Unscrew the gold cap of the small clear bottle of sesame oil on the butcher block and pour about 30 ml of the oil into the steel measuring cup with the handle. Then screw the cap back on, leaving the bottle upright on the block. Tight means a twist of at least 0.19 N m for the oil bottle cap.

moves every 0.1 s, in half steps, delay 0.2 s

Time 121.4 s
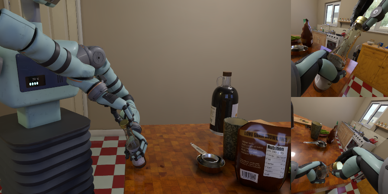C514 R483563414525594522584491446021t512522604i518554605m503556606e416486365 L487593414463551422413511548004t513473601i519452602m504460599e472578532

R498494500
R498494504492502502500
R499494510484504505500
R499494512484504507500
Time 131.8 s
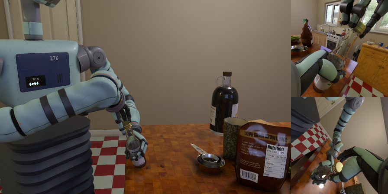C514 R483565415525595521508477597054t513505605i518572606m504573606e407546360 L487593414463551422413511548005t513472601i516450603m504461599e472578532

Ri500501500
R498496500 Li499516494m500508496
R496488498
R496480496
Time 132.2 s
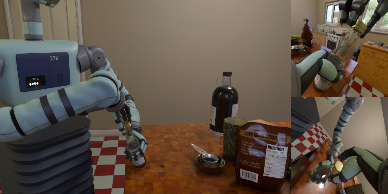C514 R483565415525595521508477597056t512505604i517573605m503574606e407546360 L487593414463551422413511548004t513473601i517454600m505460602e472578532

R494470494
R492466495
R494476496
hold
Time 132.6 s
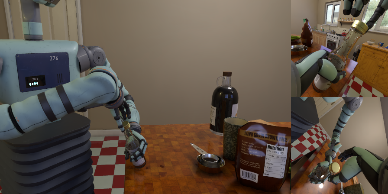C514 R482560414525595521508477597056t512505604i518574606m503574606e407543358 L487593414463551422413511548004t512474601i519454601m502460602e472578532

Lt506463481i497518492m502509496
hold
hold
Ri500501500m500499499
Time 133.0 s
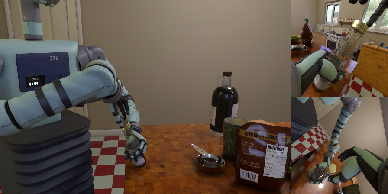C514 R481558414525595521508477597056t512505604i518574606m503574606e407543358 L487593414463551422413511548004t512474601i519454601m503460602e472578532

Rt501496500i499505500m500487495
Rt500491501i497511500m501473483
Rt500487499i496513498m502467466
Rt500489498i496509498m502477464
